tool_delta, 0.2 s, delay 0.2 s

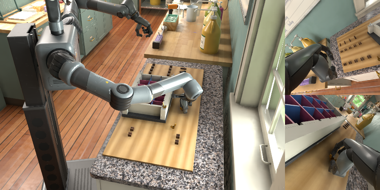R 223 865 1170, -1 100 0, 4 1 100, 1, tips 17 32 107, 25 56 109, 6 44 66, -13 41 58. L 13 657 1682, 0 100 0, -100 0 -4, 9, tips 17 -29 108, 25 -64 109, 6 -44 75, -13 -40 67. Base. Camera 874, 0 55 84, 100 0 0

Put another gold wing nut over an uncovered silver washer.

R500499494500500500499t501505499i500496498m500501498r500501499 L500499500500500500501t500500500i499500500m500500500r500500500
